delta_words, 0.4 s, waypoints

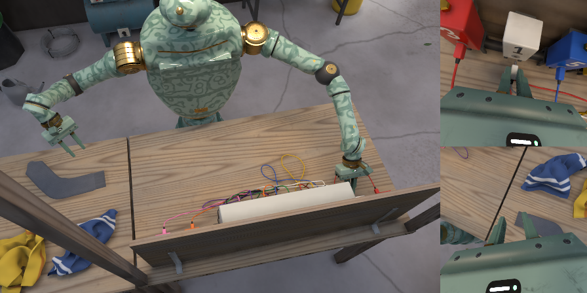R -544 1056 585, 38 86 -35, -69 1 -73, 34. L 510 1234 489, 11 81 -57, -98 0 -19, 13. Base. Camera 1320, -1 87 49, 100 1 0

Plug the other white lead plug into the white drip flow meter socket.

R right 0 L right 6 down 2 near 20 tipaway 0 close 13 B500500500
